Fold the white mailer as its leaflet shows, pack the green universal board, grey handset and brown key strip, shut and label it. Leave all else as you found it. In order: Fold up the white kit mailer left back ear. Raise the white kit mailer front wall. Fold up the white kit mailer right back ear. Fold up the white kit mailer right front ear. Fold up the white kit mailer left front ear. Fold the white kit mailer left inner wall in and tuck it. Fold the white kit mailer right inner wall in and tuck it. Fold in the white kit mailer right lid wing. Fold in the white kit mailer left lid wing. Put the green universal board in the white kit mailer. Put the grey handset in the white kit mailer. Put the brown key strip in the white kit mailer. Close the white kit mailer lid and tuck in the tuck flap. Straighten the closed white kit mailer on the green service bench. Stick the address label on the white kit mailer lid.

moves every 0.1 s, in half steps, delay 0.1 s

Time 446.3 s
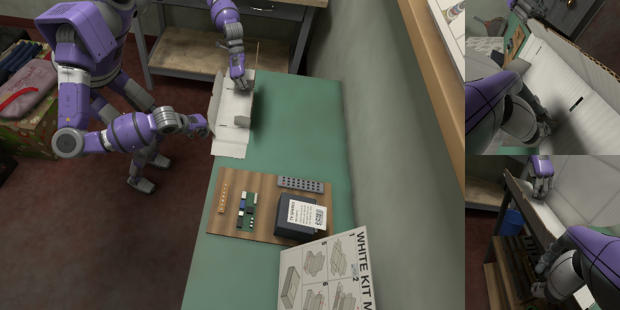C554 R478720432502599512579491560015t515532624i521562625m504562625r488562622e390689393 L521721500539592494514501599000t513462624i521450625m503451624r488452621e481667594

R562468504498492503500
R561470516496486505500
R553478526495482504500
R546484532495480504500
R535490537495478504500
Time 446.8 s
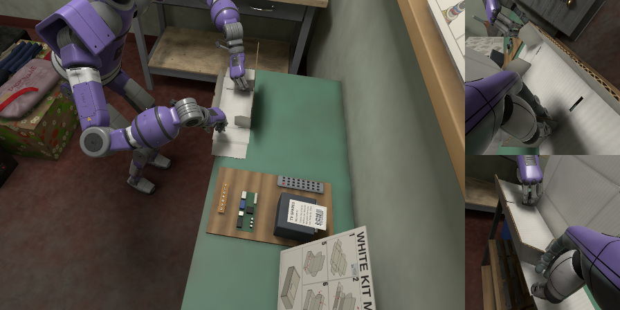C554 R493713434498599510574494567015t515532624i521562625m504562625r488562622e410689396 L521721500538592494514501599000t513462624i521450625m503451624r488452621e481667594

R528492539495476504500
R523498540494476501500
R518502539494478498500i499502500
R511506538492480494500
R507508540493480492500
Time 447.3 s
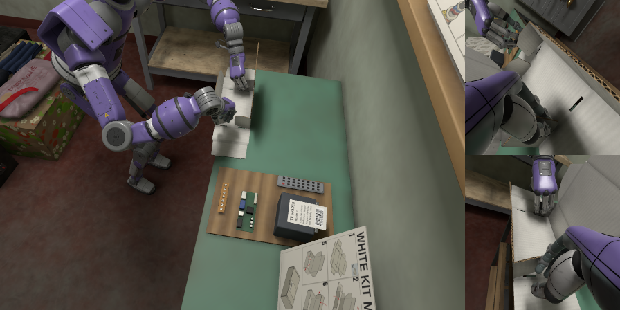C554 R500711443495600505559499581015t515532624i521561625m504563625r488562622e424687401 L521721500538592494514501599000t513462624i521450625m503451624r488452621e481667594

R503512540496478492500i500502501
R499514537498478493500
R495518534498478496500
R489520534498478499500
R484522531500482500500i501500500
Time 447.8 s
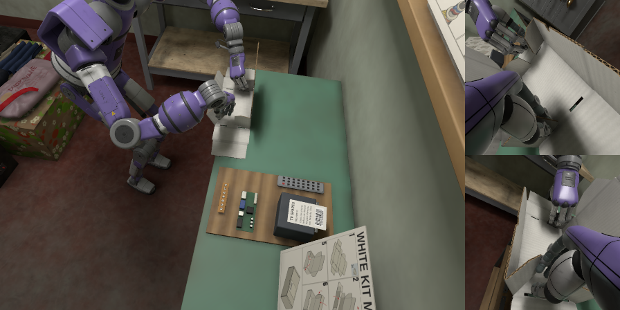C554 R500714453501600500542500591016t515532624i521563626m504563625r488562622e428689405 L521721500538592494514501599000t513462624i521450625m503451624r488452621e481667595

R481520525502488501500
R488514516502494501500
hold
hold
hold
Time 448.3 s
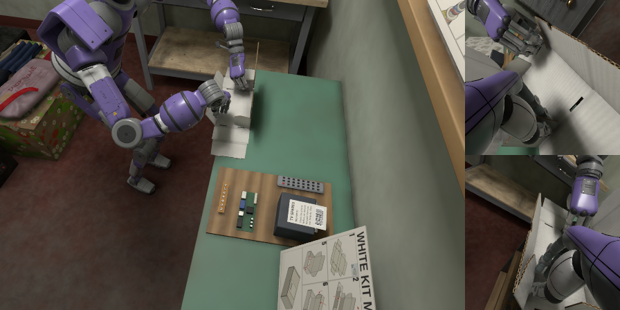C554 R497718458500600501533499594015t515532624i521562626m504563625r488562622e428691407 L521721500538592494514501599000t513462624i521450625m503451624r488452621e481667595

hold
hold
R504502498
hold
Ri499500500
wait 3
